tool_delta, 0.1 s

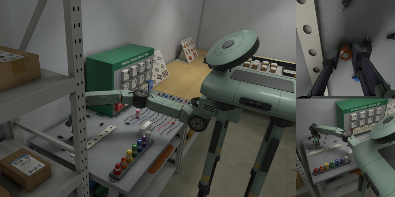R -342 825 1126, 0 100 0, -88 0 48, 28. Base. Camera 857, 3 43 90, 100 -8 0

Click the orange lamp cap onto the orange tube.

R500500496500500500491 B500500500
